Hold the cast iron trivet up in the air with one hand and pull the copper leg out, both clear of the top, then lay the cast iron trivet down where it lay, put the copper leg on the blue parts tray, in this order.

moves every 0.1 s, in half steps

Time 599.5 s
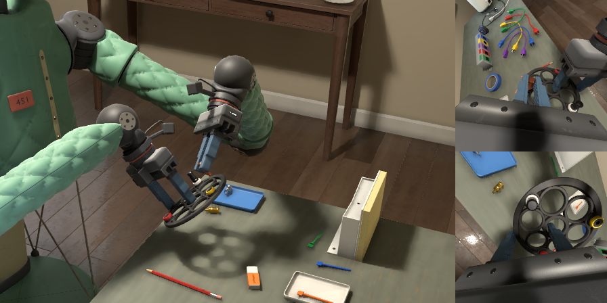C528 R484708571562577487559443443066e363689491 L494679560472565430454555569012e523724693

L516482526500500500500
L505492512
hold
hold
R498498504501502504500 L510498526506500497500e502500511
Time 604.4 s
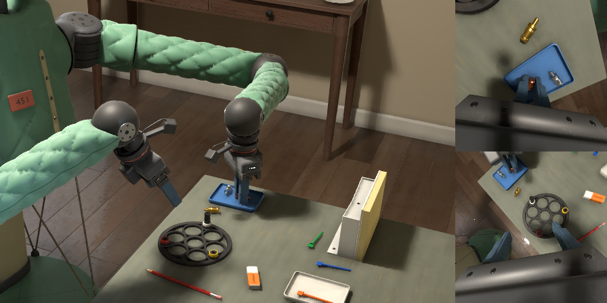C528 R474699567540587530561499420083e351692489 L517728609503600501464500593012e535693732

R501498504
R501500504
hold
R498496504
hold
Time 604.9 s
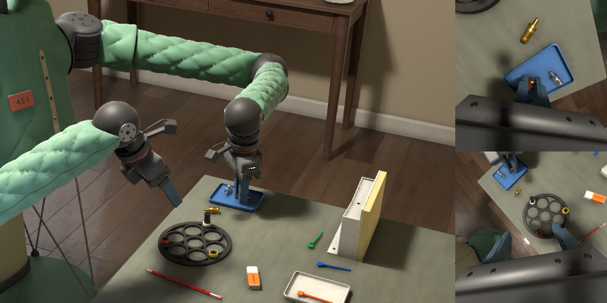C528 R475700568540587530561499421083e351692489 L517728609503600501464500593012e535693731

hold
L499498501500500500517
hold
hold
L500498503
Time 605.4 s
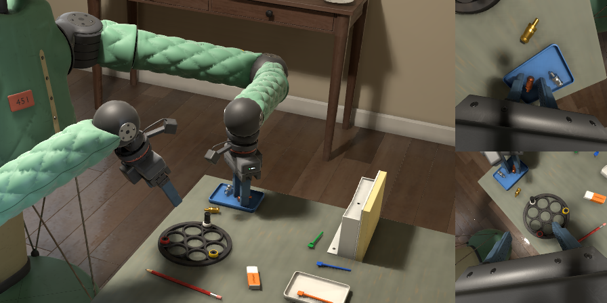C528 R475699568540587530561499421083e351692489 L516728609503600501464500593029e535693731

L500484503497500500500
L500462506494500500500
L501446510487500504508
L501448516476500506500
R500498503 L502452520469500507512
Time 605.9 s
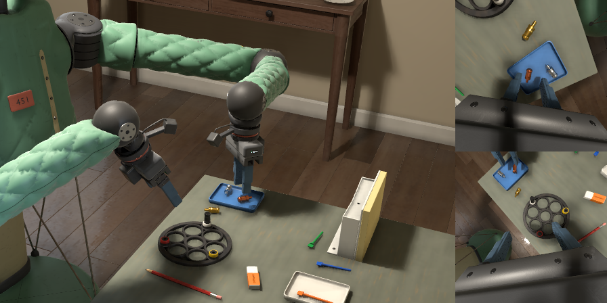C528 R475699568540587530561499421083e351692489 L517719611501600491463509593037e535691738

L503452521466500510500
L503452519466502510508
L503452519463502510500
L502454520464502508507
L503452521464500508500
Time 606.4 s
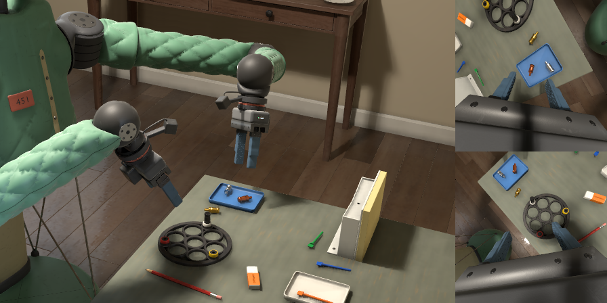C528 R475700568540587530561499421083e351692489 L518706616492591459463536586060e531694758

L502454520467500508506
L503456519468502510500
L501464513476502506500
L500482506489500502500
hold
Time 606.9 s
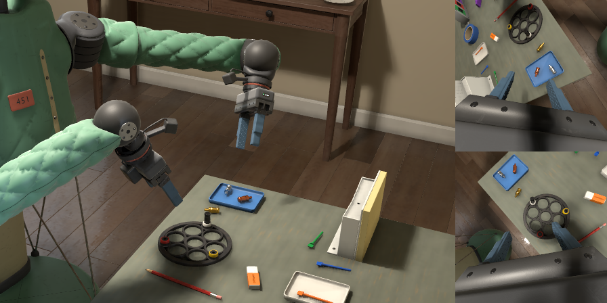C528 R475699568540587530561499420083e351692489 L519697620487579439461552576066e526697771

hold
hold
hold
hold
hold
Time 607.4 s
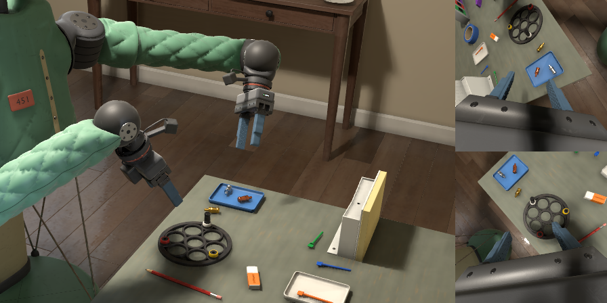C528 R475700568540587530561499421083e351692489 L519697620487579439460552576066e526697771

hold
hold
L499496501
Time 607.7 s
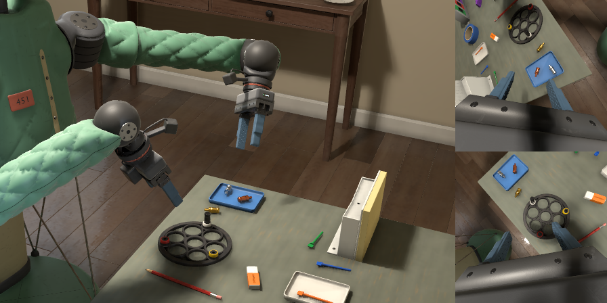C528 R475700568540587530561499421083e351692489 L519697620487579440460552576066e526697771

hold
hold
hold
hold
L497498500
done
